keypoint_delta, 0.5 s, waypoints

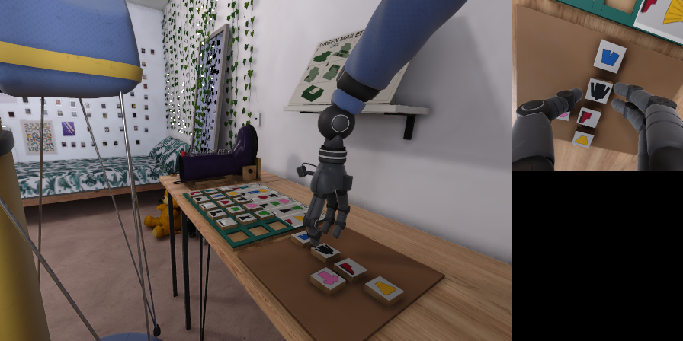R 175 275 520, 0 100 0, 70 0 71, 52, tips 0 -38 176, 15 37 178, -15 37 178. Camera 1083, 1 23 97, 100 -4 0

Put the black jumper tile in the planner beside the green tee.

R507513497487499508514499490t500500500i500500500m500500500
